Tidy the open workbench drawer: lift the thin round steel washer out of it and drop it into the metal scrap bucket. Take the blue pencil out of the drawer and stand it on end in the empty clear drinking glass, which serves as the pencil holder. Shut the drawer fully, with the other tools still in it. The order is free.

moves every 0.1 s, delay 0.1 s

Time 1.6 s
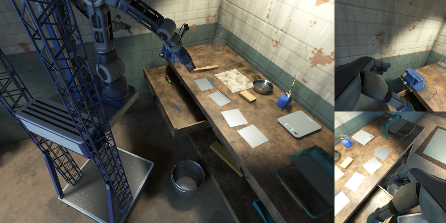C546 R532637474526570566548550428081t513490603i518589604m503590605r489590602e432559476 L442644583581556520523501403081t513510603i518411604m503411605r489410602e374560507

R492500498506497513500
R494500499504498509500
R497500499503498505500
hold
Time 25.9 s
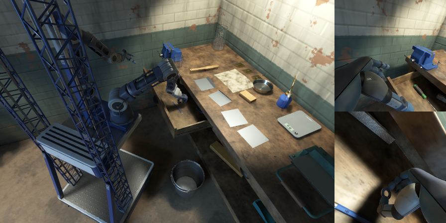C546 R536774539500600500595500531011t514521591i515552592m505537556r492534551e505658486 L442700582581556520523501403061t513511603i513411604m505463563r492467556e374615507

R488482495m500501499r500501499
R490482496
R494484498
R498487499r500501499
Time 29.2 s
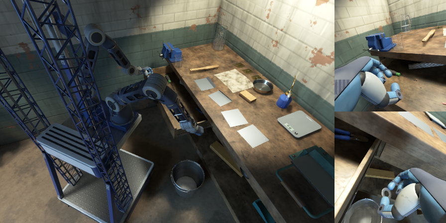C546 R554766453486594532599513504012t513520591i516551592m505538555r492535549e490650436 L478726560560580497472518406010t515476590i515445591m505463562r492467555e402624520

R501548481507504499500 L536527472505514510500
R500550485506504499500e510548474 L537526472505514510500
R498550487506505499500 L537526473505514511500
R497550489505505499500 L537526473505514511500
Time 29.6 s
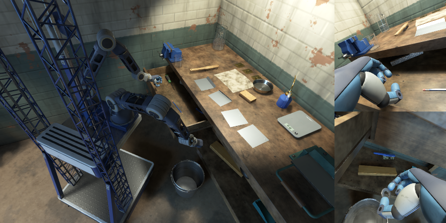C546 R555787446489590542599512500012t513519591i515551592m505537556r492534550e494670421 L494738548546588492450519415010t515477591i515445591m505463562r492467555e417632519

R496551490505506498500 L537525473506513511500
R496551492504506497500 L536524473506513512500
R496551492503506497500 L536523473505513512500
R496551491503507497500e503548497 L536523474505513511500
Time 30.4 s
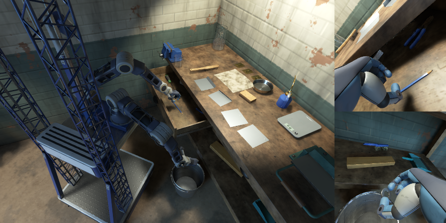C546 R553831438505585552598504482012t513519591i515551592m505537556r492534550e497713413 L525761527510599496417506444010t515477591i515445591m505463562r492467555e443655497

R496548490499508495500e494552510 L520523485503508507500
R495546492499507495500e496548516 L510519492502504504500
R496536495499506496500e495540514 L504510497
R497524497499504497500t500502499m500500501e494528509
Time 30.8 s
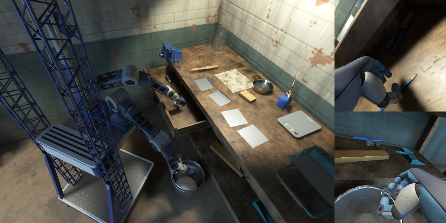C546 R552850435516585550596498473012t513519591i515551592m505537556r492534550e495735417 L532770522500600500412500453010t515477591i515445591m505463562r492467555e450671487

R499511498499502498500 L499498500
hold
hold
hold
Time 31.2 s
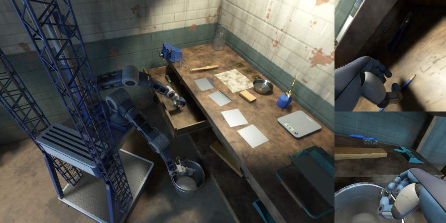C546 R551857434520585549595495469011t513520591i515551592m505537557r492534550e493743419 L532770521500600500412500453010t515477591i515445591m505463562r492467555e451672487

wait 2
R500498500 L498498500
hold
R499498501
hold
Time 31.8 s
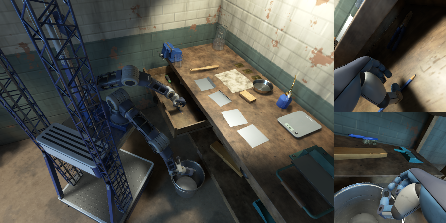C546 R551856434520585549595495469011t513520591i515551592m505537557r492534550e493742419 L532770521500600500412500453010t515477591i515445591m505463562r492467555e451671487

hold
hold
Le500498505
hold
Le500497508
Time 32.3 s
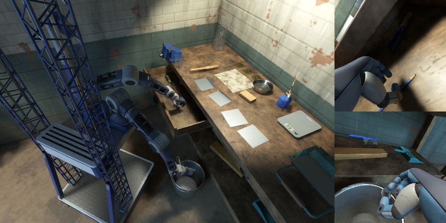C546 R551856434520585549595495469011t513520591i515551592m505537557r492534550e493742419 L532770521500600500412500453010t515477591i515445591m505463562r492467555e451671488

hold
Le500497507
hold
Le499497506
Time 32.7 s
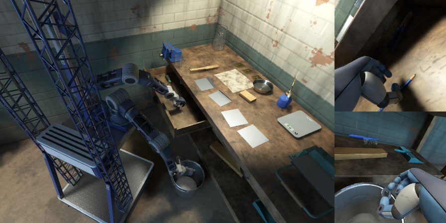C546 R551856434520585549595495469011t513520591i515551592m505537557r492534550e493742419 L532770521500600500412500453010t515477591i515445591m505463562r492467555e450670490

hold
Le500498507
hold
Le500498507
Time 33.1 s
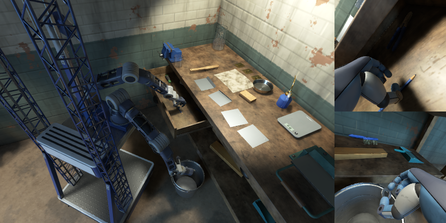C546 R551856434520585549595495469011t513520591i515551592m505537557r492534550e493742419 L532770521500600500412500453010t515477591i515445591m505463562r492467555e450669493

hold
Le499498508
hold
Le500498509
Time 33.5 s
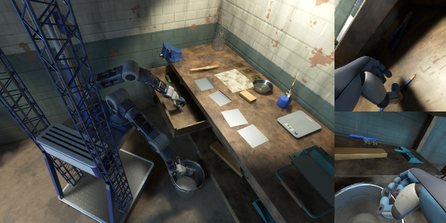C546 R551856434520585549595495469011t513520591i515551592m505537557r492534550e493742419 L532770521500600500412500453010t515477591i515445591m505463562r492467555e450668495

Le500497511
Le499497513
Le499498513
Rt500501500i500498500 L499505500
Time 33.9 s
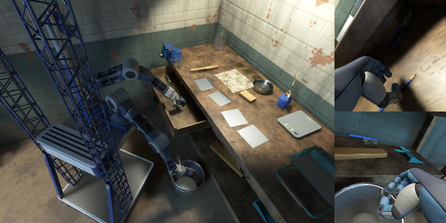C546 R551856434520585549595495469011t513520591i515551592m505537557r492534550e493742419 L532770521500600500412500453010t515477591i515445591m505463562r492467555e450667500

Rt500499500i500501500 L499515500
Rt500497500i500503500 L499523499500501500500
Rt499495500i499505499 L499524500
Rt499489502i498516500m500500502r500500502 L499520500
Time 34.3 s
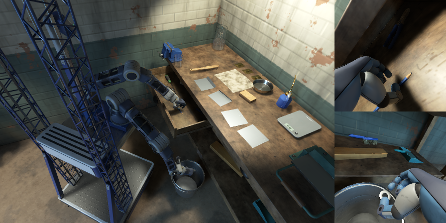C546 R551856434520585549595495469013t513519591i515552592m505537557r492534550e493742419 L532776521500600500411500453010t515477591i515445591m505463562r492467555e452672499

Rt498493500i498514500m500500504r500499504 L499515499
Rm500500504 L499509500
Rt501500499m500500503r500500503
Li500499501
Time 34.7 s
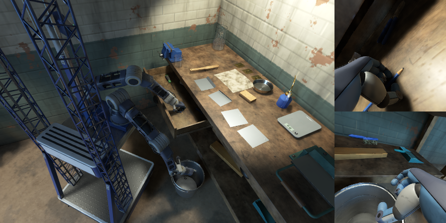C546 R551856434520585549595495469029t511510591i513567592m505536561r492534554e493742419 L532783521500600500411500454010t515477590i515446591m505463562r492467555e454677496

hold
Lt500498500i500501501
L499501499t500495500i500504501
L499500499
L498500499i500504500
